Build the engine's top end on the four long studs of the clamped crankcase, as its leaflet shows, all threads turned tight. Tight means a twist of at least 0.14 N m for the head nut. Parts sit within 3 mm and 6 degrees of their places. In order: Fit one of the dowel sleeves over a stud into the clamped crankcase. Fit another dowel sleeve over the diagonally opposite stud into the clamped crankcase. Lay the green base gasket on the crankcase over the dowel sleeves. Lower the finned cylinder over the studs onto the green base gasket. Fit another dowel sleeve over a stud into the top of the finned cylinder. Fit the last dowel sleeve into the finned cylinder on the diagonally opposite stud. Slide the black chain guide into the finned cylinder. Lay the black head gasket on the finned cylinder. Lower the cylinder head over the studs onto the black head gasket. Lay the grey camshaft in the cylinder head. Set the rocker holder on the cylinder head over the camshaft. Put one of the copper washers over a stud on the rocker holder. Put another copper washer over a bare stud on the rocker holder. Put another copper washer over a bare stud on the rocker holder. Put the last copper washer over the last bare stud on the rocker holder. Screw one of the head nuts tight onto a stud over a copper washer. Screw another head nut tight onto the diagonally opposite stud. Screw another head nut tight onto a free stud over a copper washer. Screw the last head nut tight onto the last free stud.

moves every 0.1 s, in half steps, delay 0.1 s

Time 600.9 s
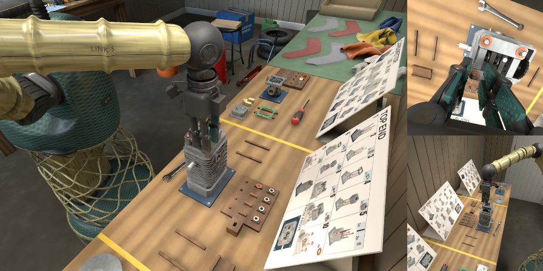C541 R494605370500600500555500583022e381530333

R534466505e528496517
R568476507500500500507e559496528
R596494506e585500537
R606512507e596510540
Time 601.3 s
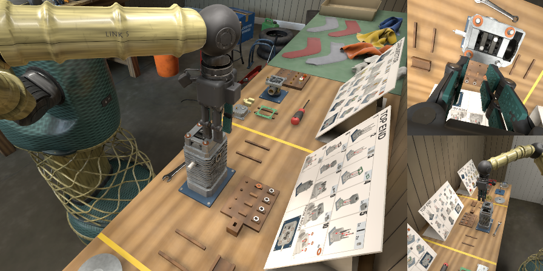C541 R505599371500600500555500583030e387529336

R594544506e589524531
R576572504e576534520
R554594502e560538506
R536608504e546540499
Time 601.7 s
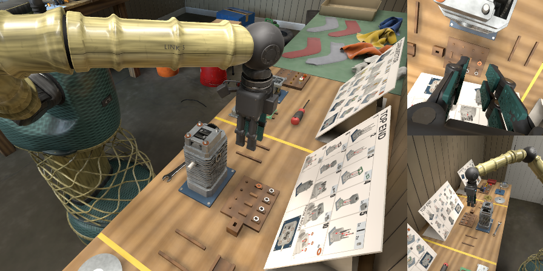C541 R524610372499600500556500583030e407533344

R526612503e541542494
R524612500e539544496
R522602500e536540498
R518590502e534538500
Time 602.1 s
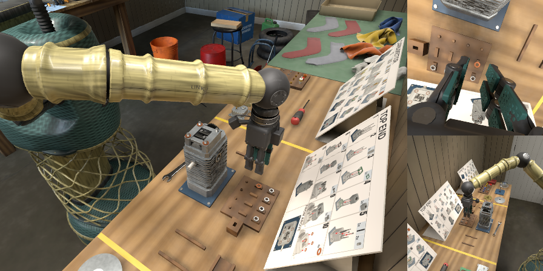C541 R530634373499600500555500583030e417543344

R514566501e524530498
R508546501e516522498
R504524500
R502512502
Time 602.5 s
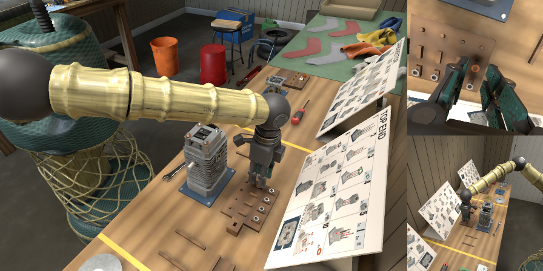C541 R533647373499600500556500583030e423549344

R502504502
hold
R500500500
hold
R498502500500500500493
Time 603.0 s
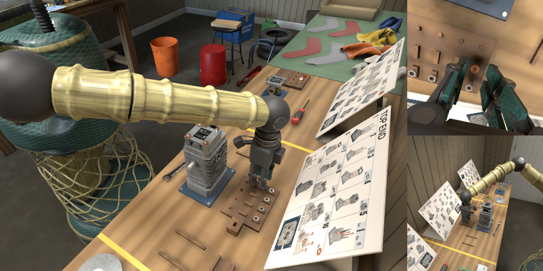C541 R533649373500600500556500583030e423550344

R498514500
R500528500500500500492
R502534502
R502528502
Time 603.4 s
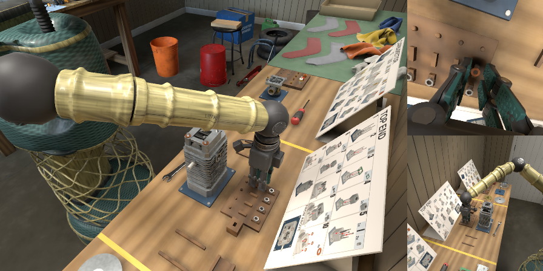C541 R533653373500600500556500583022e424551344

R498516502
R498504500
hold
R500500500500500500487
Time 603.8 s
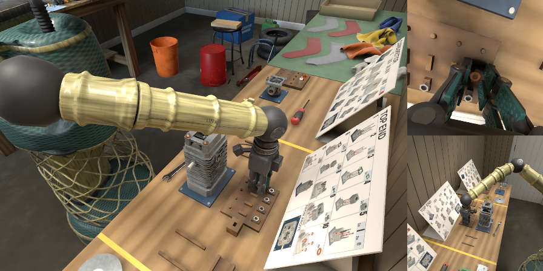C541 R533656373500600500555500583022e425552344

hold
hold
hold
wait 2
R500480502e496498498
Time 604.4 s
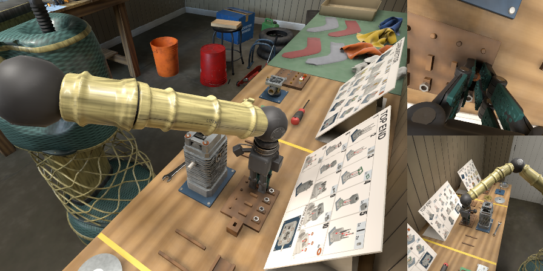C541 R533656373500600500555500583011e425552344

R500456502e490488499
R494426503e480470502
R485404505e470458503
R481388506e463452504
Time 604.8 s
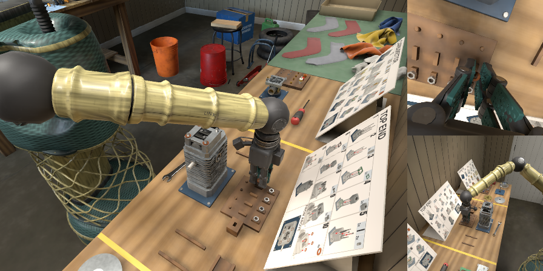C541 R532647373500600500556500583011e423549343

R479382506e461452506
R477380506e463452508
R475380507e463454510
R467384511e459454508
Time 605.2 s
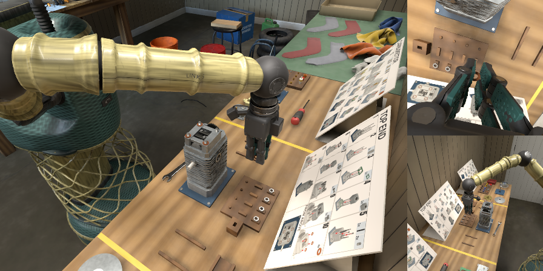C541 R528622374500600500555500583011e414538344

R454396515e451456503
R427428523e435462491
R405464528e422470480
R409490525e430482477
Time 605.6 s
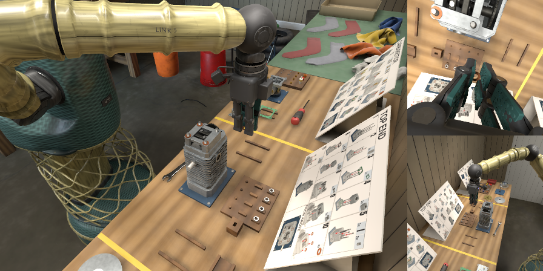C541 R517600377500600500555500583011e402529344

R432504519e450490481
R465518510e477500488
R489522505e499506494
R500518502
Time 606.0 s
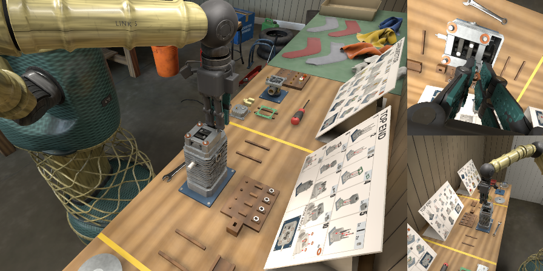C541 R502600381501600500555500583011e390526340

R500510500
R498504500
hold
hold
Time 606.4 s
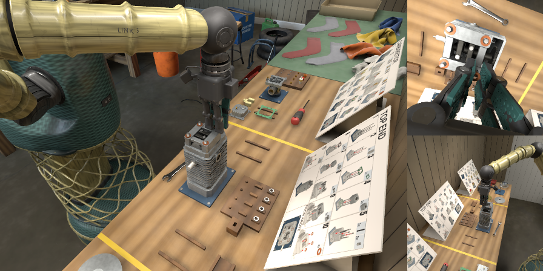C541 R502603381500600500555500583011e390527339

R500500502
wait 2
R500502500
R500506502
R500508502
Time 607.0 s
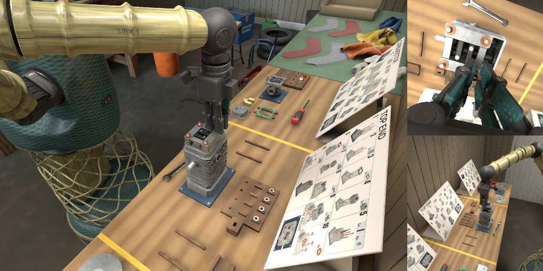C541 R502603381500600500555500583011e390527339

R500508500
R500506500
R500508502
hold
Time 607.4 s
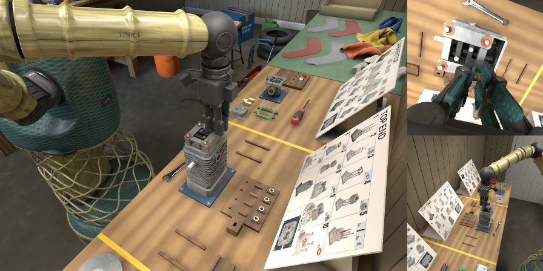C541 R502605381500600500555500583011e391527339

R502502500
hold
hold
hold
R500500502500500500511
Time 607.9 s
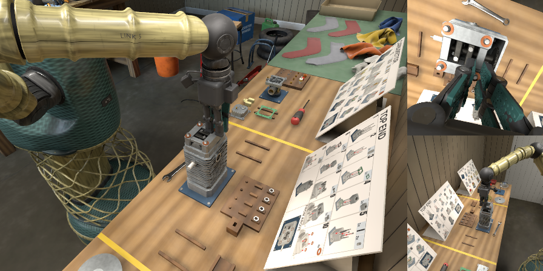C541 R502606381500600500555500583011e391527339

hold
hold
hold
hold
hold
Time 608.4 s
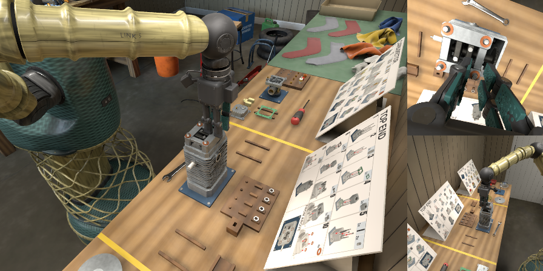C541 R502605381500600500555500583022e391527339

R500482500
R500462498500494500503
R507456487500464500500e501510492
R519464474500432500506e510530479
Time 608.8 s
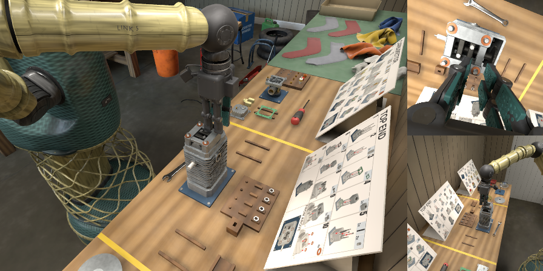C541 R502600381500600500551500586025e390526340

R526484462500414500500e517540472
R526498460500406500500e521544472
R526512462498404500500e521548472
R526528462498404500500e521552472
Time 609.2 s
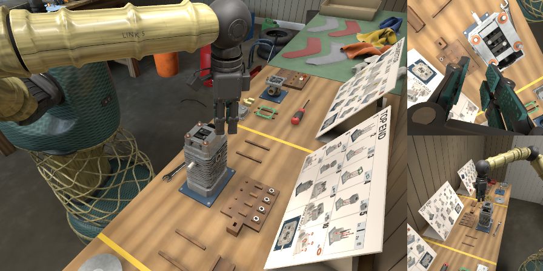C541 R508597373500600500487499599029e393534335

R526548460500402500500e523556472
R526566460500402500503e521558472
R526574462500404500500e521560472
R526576464500404498500e521560474
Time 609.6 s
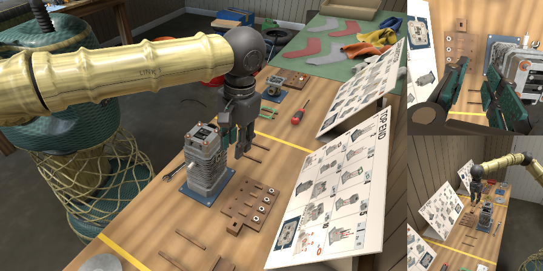C541 R513609364499600500423499564032e398546328

R526576462500402498500e518560478
R524576460498402498500e518560480
R524576462498404500500e518558482
R526574464500408500500e520554486
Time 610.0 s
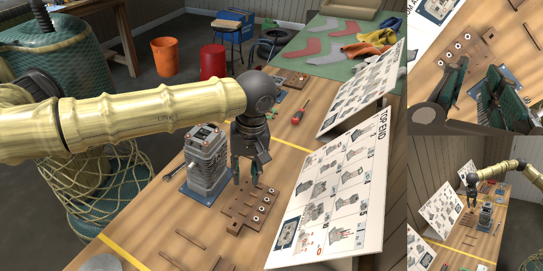C541 R519626355499600500400499495032e403560324

R526574464500408498500e517552488
R524572464500408498500e515550489
R519560470500424500500e515542493
R514544479498444500500e510528497
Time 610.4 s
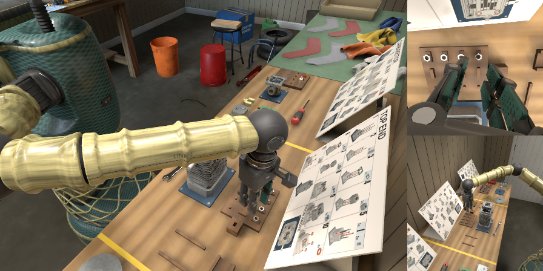C541 R524642348499600501426500433032e408572321

R509526489498464498500e504520496
R505512494500480498500e500508498
Re500500500
R500500500500498500500
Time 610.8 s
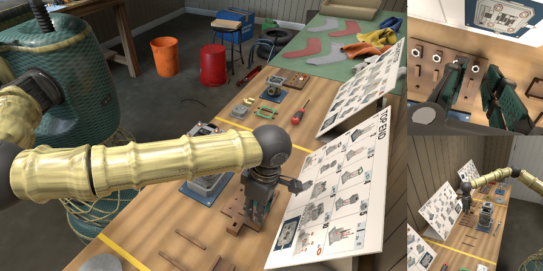C541 R526648345499600500444500417032e409576321

hold
hold
R500516500500500500491
R500532500500500500490
R500536500
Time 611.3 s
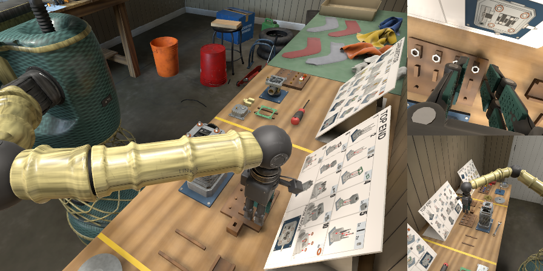C541 R526649345499600500445500417027e409577320

R500528500e502516496
R500514502
hold
hold
